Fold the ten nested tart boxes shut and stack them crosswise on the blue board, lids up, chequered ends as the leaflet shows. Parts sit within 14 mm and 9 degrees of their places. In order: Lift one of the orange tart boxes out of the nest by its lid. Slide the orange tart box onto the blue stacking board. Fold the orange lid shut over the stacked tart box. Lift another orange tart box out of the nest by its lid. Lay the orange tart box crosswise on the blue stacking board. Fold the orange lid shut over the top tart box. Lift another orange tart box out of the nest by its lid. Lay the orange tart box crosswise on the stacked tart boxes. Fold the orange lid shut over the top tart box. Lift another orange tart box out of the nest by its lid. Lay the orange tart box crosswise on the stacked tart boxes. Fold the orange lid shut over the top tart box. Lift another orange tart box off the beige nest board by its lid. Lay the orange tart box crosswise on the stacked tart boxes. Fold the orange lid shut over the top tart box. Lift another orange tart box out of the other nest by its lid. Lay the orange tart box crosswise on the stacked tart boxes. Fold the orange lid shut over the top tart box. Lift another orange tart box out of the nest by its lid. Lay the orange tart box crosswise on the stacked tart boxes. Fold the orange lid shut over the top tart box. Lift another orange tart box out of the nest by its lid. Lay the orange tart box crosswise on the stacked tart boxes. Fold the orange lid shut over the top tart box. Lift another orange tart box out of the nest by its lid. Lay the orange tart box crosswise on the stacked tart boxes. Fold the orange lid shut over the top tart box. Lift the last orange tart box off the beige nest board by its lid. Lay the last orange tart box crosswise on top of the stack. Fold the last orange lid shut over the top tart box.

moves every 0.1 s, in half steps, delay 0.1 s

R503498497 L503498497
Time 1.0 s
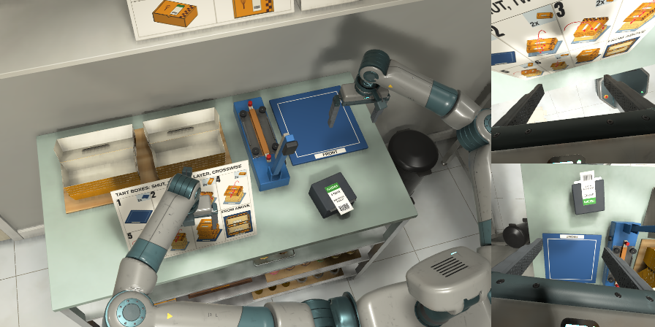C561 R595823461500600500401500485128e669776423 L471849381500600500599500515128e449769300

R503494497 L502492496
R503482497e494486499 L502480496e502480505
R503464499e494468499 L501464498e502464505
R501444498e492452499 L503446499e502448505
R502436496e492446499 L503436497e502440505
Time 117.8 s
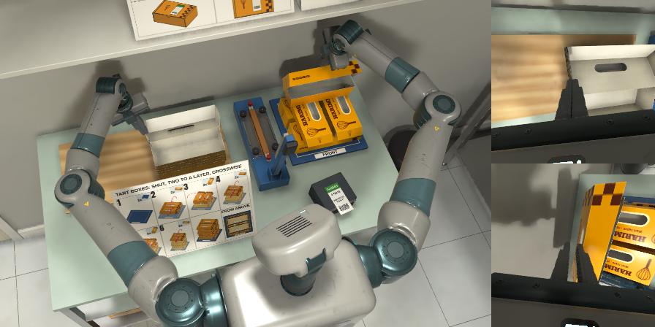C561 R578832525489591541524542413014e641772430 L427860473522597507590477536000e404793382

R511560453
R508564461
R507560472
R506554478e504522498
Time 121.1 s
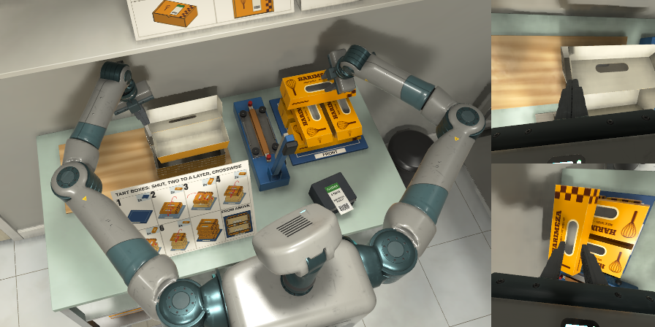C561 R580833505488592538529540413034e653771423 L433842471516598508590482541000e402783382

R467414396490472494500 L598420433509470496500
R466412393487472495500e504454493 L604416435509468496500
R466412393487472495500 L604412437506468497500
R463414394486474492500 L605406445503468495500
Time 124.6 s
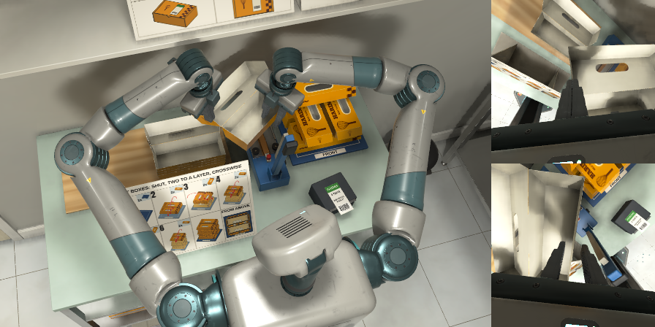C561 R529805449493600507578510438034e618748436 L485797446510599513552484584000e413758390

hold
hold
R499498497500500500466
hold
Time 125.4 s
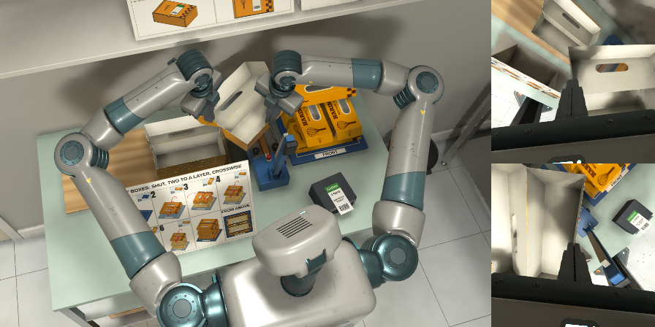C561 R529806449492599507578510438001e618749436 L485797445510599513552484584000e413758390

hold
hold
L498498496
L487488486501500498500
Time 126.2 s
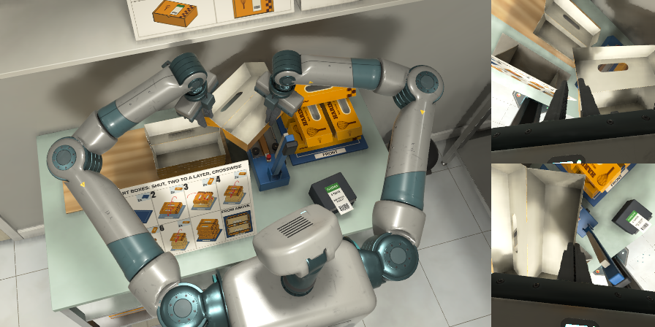C561 R529806449493600507578510438001e618749436 L481796441513597518551478583022e406760384

L485556482534506473500
L499562497537506471500
L505562503537506471500
L509562505537506471500
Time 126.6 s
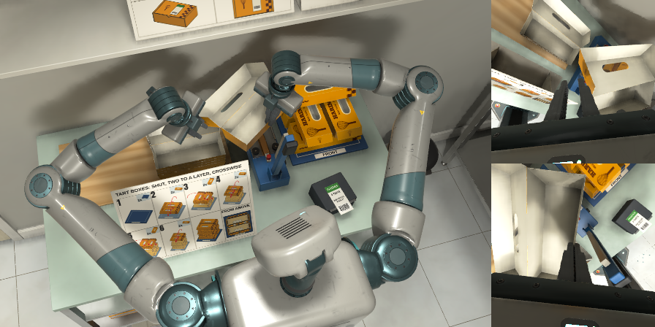C561 R529806449493600507578510438001e618749436 L479806439528589536549455575022e393774372

L510560503540506470500
L508558502540506470500e450594410
L510558503540506470500
L521556512540508470500
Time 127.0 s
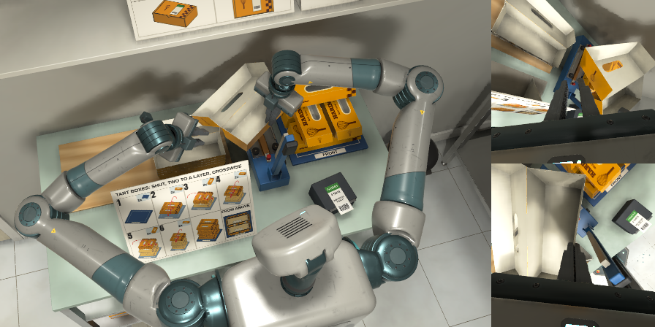C561 R529806449493600507578510438001e618749436 L480816441543573553541432561022e384789358

L538554526536508472500
L559536550528506479500
L570510572
L541470578
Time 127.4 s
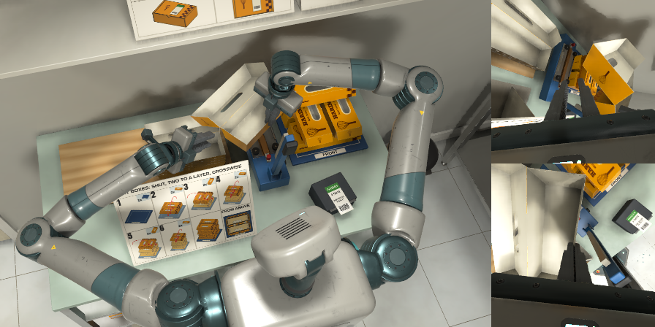C561 R529806449493600507578510438001e618749436 L487823447553558562534418547022e386803355

L500432573
L472394553503498499500e501436531
L474372529e497424526
L497366501e500424528
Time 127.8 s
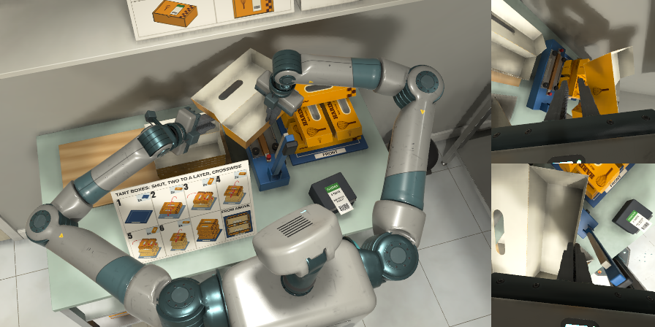C561 R529806450493599508576510436002e618749436 L486810457553556563533417546022e388796362

L524370477e512426536
L558390455e521436544
L577416440
L577450438
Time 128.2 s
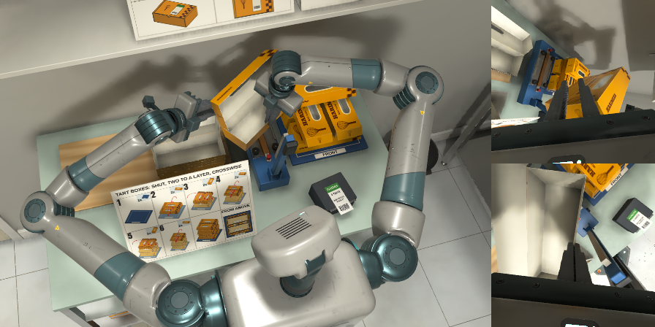C561 R529806449493599507577510437001e618749436 L493792452553556563533417546022e390785368

L563474446
L540490463
hold
hold
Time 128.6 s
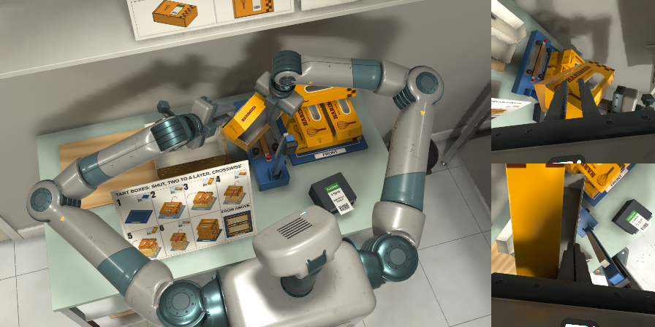C561 R529806449493600507578510438001e618749436 L500789446552556564533417546022e393783372

hold
hold
R500498500 L488488481499502497500
R503498502502506501500 L467480470
R517504514500510500500 L434468451
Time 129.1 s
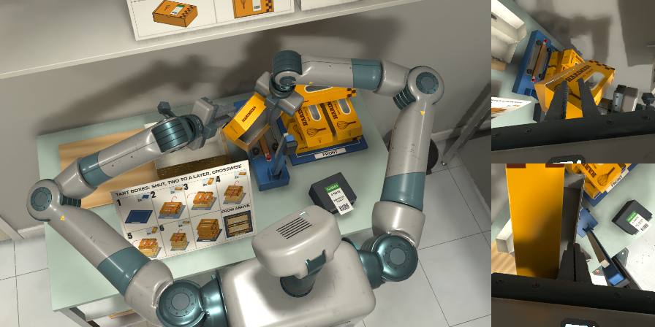C561 R529806449492599507579510439001e618749436 L500789445553556564533417546022e391782370

R538512526500516500500 L407470445497504501500
R563526543498520499500 L396502469492508507500
R586538556497526501500 L402546499483514513500e464502438
R602550563497528501500 L412584530478520518500e484516468
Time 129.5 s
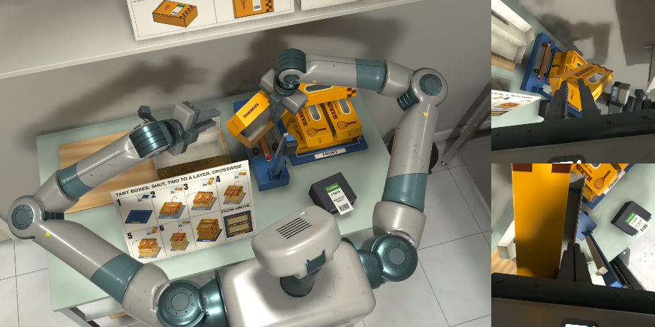C561 R535808454493599507573510433001e625752435 L485786438554558561535419547022e382781356

R610558565499532502500 L419602546476522523500e497518494
R613566560502532501500 L420610551476522526500
R611572551502532501500e576544472 L418610548478522527500
R611574544502532501500e572542470 L416608547480522528500
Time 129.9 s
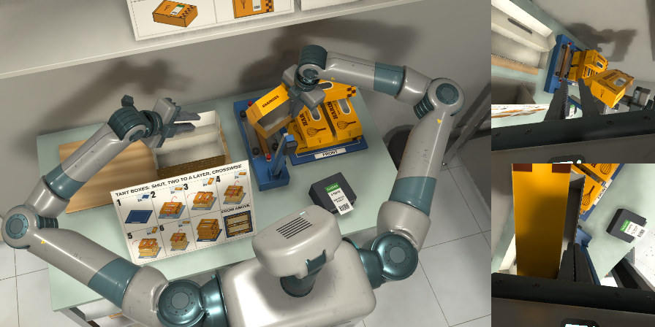C561 R552818464494600507560510421001e639759431 L471802446552572546550430551022e382784356

R608576541504532500500e572544467 L416610547480522528500
R606582540504534500500e564546468 L415610548481522529500
R605582541504532500500e561542466 L416612551480522530500
R604582543504532500500 L413610552482522531500
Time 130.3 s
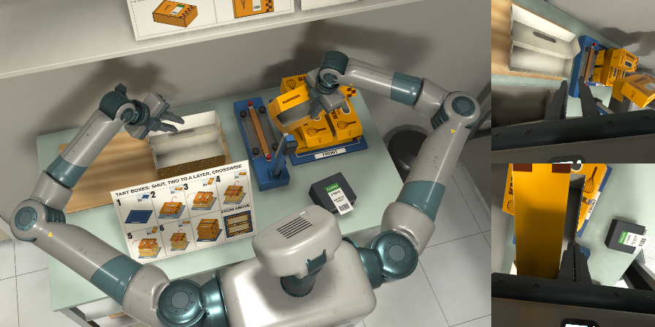C561 R570831472495599510545511411001e650766425 L458820454546583531566445551022e386786362

R600578543504530500500 L413608552484520532500
R584566538504526500500 L413608552484520532500
R564552529504520500500 L411606551486520533500
R538532519504512500500 L411606551487522534500
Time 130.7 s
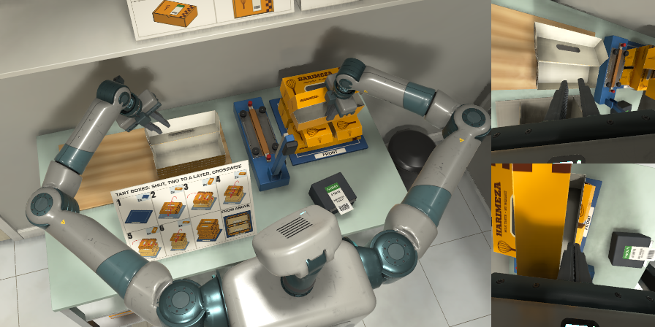C561 R585844479496599512530513405001e657772420 L444838463535592517580462547022e394789372

L414602550488520533500
L425586543490518529500e566506563
R501498498 L440568533493514524500e557504553
L461540519e539502536
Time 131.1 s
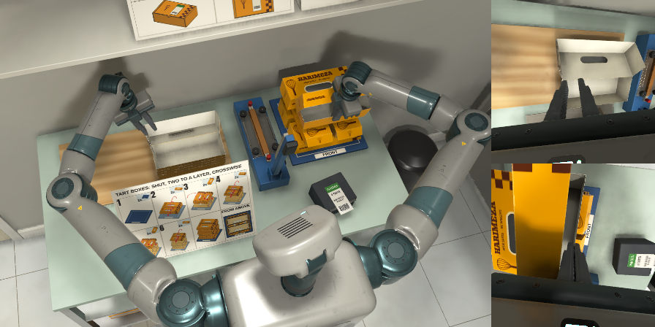C561 R588847481497599514526514405001e658772420 L431854471521598507589478539022e403790382

Le521498519
hold
hold
hold
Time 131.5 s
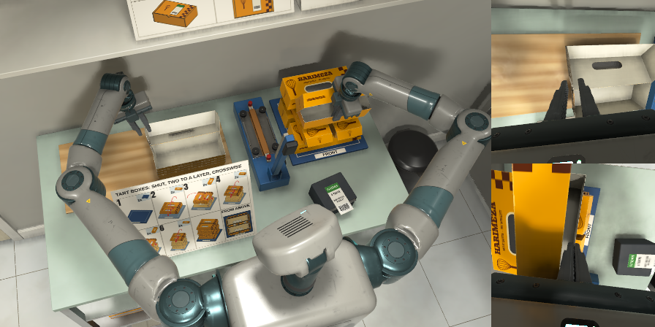C561 R588847481497599514526514405001e658772419 L427858473516599505591483537022e405790384

hold
R498518503 L501516503497500501500
R496538507 L502532504495500502500
R496550507499500502500 L505542503
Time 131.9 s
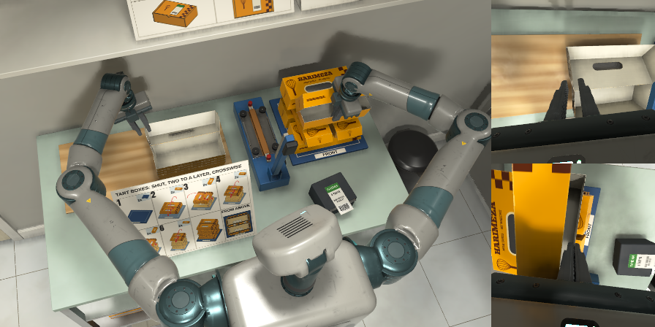C561 R588849481497599514526514405001e658773420 L427860473516599504592484537022e407791385

R497546505 L505538503496500500500
R498530503 L503524499
R499514497502500501513 L502510497500500500478
R499502493
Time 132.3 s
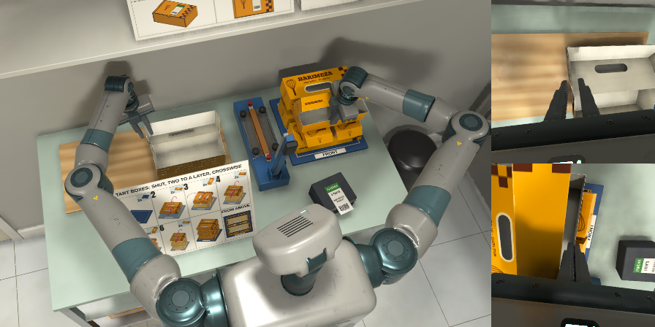C561 R588856483496599513526514404014e657776421 L428865474516599502592484537017e409793386

R502498488
R501498489
R502496492
R500488496508500502500 L499498497501500498500
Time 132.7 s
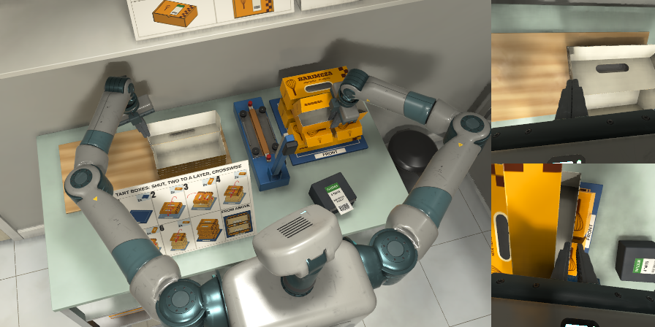C561 R588856481495599514526515405014e658776420 L428865474516599503592484537000e409793386

R501476494517500503500 L499498497502500497500
R504456489528500507500 L499494497501500494500
R508436482536500509500 L498492496501500494500
R516410477538500510500 L498488496501500494500
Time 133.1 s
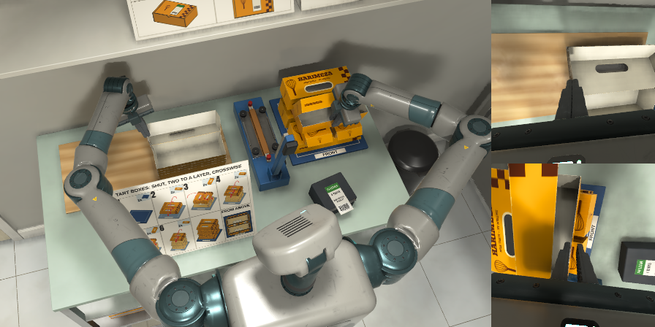C561 R589850480493596526525527407014e664775415 L428865474518598503591482537000e409794386

R521390475534500510500e557470440 L500486496502500492500
R515374486522500506500
R503372506511500504500
R487398548
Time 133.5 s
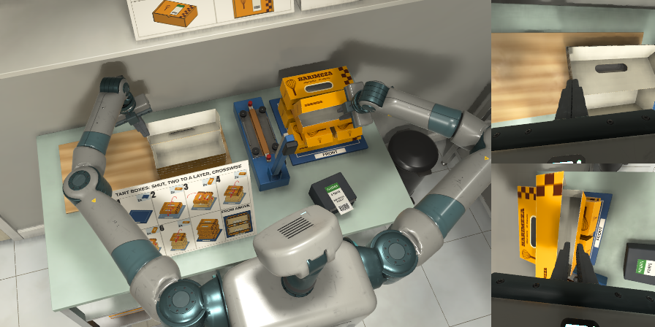C561 R592832478489591541524542413014e672770407 L428864473520598504591480537000e408794385

R476434587 L498498499
R467468615
R466488621e419490574
R471506603
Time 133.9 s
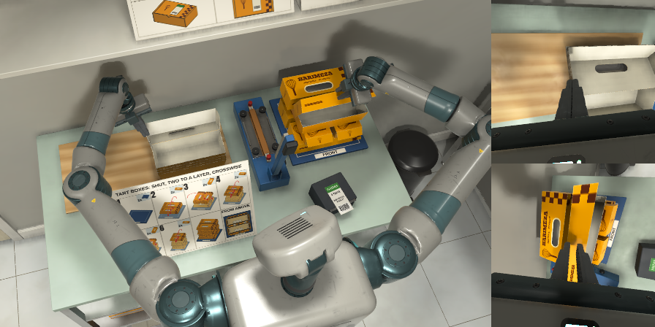C561 R587824494488591540524542412014e663767415 L428864474521598504591480537000e408794385

R479518573
R492526526
R503530483
R512534454
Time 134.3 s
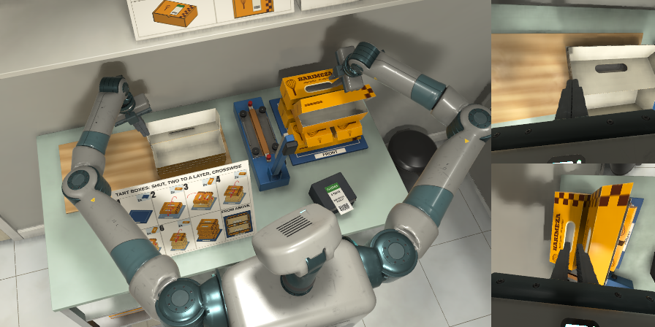C561 R585828502489591540524542412014e658768419 L428864474520598504591480537000e408793385

R515540442
R515546442
R513552445
R512560451
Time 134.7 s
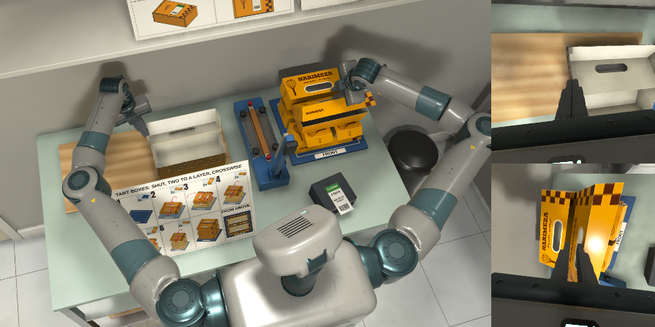C561 R587835494489590541524543413014e664772415 L428864474521598504591480537000e408793385

R508564461e516522488
R505562471e508516493
R505554480e501516498
R502544488
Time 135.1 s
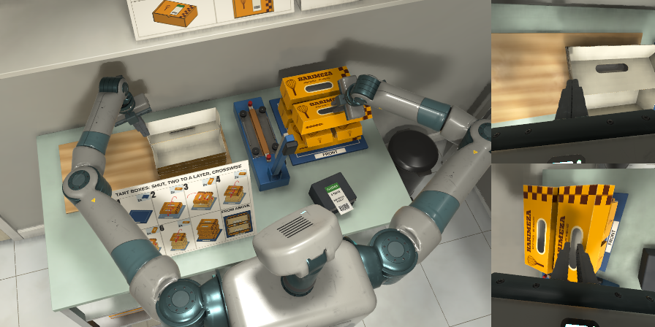C561 R589845489489591541524542413014e666775413 L428864474521598504591479537000e408794385

R500534491
hold
hold
R500490491
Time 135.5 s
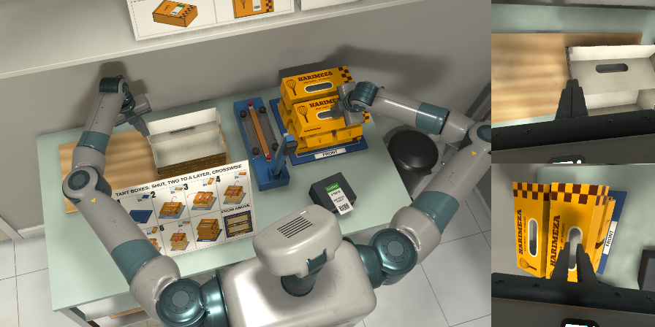C561 R589849488488591541524543413014e667776412 L428864474521598504591479537000e408794385

R503476486
R505456480
R506442473
R506442473 L500492496500500504500
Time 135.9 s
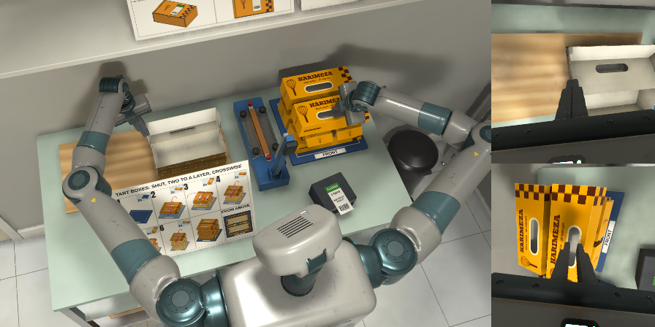C561 R590844486488590541524543413014e668775411 L428864474521598504591479537000e408794385

R505452475 L502488497500500509500
R502466485 L501488498499500511500
L503492499498500508500
L501496498497500505500
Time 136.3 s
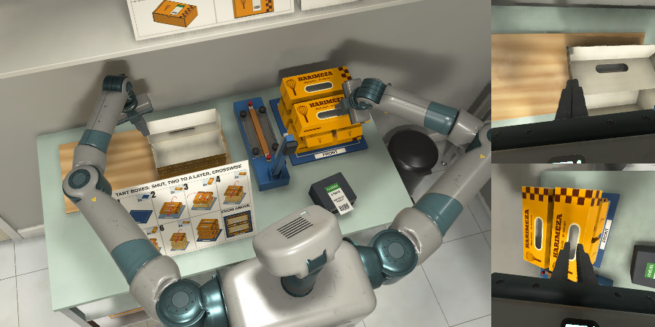C561 R590838483488591541524543413014e670773409 L428863474516599503592484537000e409792386

L501498498497500505500
L500498496499500506500
L500496496
L500496496500500504500
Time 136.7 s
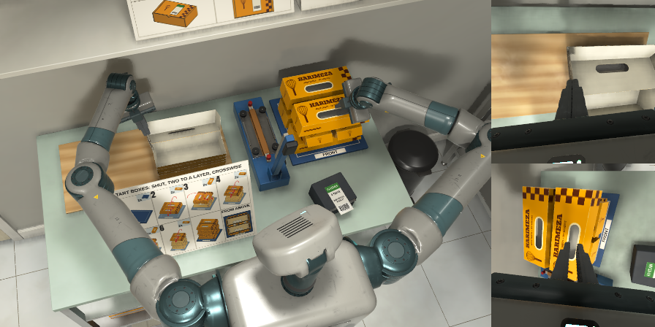C561 R590838483488591541524542413014e670773409 L428863474513599502592488537000e410792387

hold
L499490497501500498500
L498480496501500494500
L499462497503500490500
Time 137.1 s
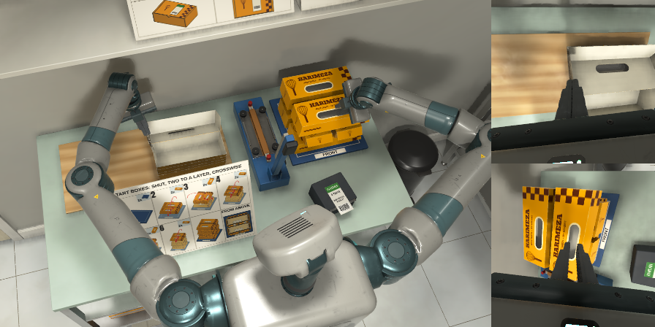C561 R590838483488591541524542413014e670773409 L428862474513599502592488537000e410791387

L504448498503500490500
L508450498
L510460499500500496500
L505474498
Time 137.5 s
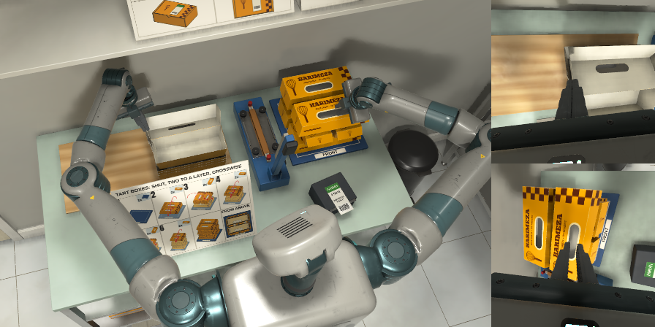C561 R590838483488591541524542413014e670773409 L429855474517599503591483537000e408789386

hold
L501494498
hold
L500498496
hold
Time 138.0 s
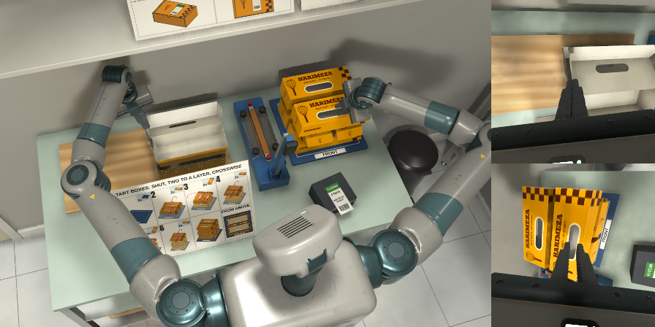C561 R590838483488591541524542413014e670773409 L429853474517598503591483537000e408788387

hold
R485482487498494499520 L501478494500498500500
R468462475497488498500 L509456489500496500500
R443436459493480496500e475466525 L533436478504488500500
R426418444490474494500 L559428460505478498500e466476474
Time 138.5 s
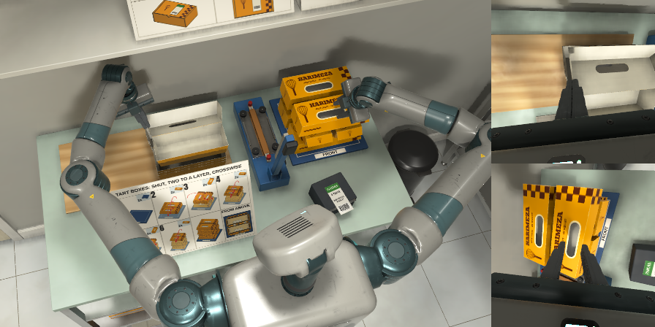C561 R588835481487591539527541413034e669771410 L430849474517599503591483538000e407786386

R415406436488468493500 L581424450508472498500e462476469
R410400431487466495500 L592422444509468496500e466472471
R409398433487466495500 L596424444509468496500
R409398433486466492500 L598420445507466495500
